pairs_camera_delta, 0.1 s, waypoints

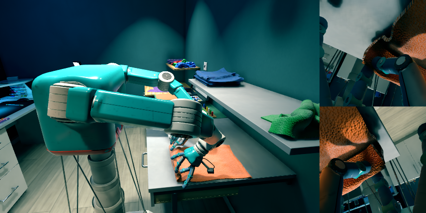R 79 278 720, -65 72 23, -72 -49 -49, 2, tips 0 -13 120, 75 0 122, 0 3 124, -76 0 122. L 74 206 928, -64 73 23, 75 66 -2, 0, tips 0 8 120, 75 0 122, 0 -5 124, -76 0 122. Base. Camera 1298, -3 -94 -33

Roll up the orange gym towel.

R: position x=+10 y=+0 z=+0 rotation rx=-0.2 ry=+0.1 rz=-0.1 grip=-2 thumb thumb_x=+0 thumb_y=+24 thumb_z=-17 index index_x=+0 index_y=+0 index_z=+0 middle middle_x=+0 middle_y=-38 middle_z=-40 ring ring_x=+0 ring_y=+0 ring_z=+0 | L: position x=+10 y=+4 z=+2 rotation rx=+0.3 ry=+0.3 rz=+0.2 thumb thumb_x=+0 thumb_y=-24 thumb_z=-19 index index_x=+0 index_y=+0 index_z=+0 middle middle_x=+0 middle_y=+39 middle_z=-41 ring ring_x=+0 ring_y=+0 ring_z=+0
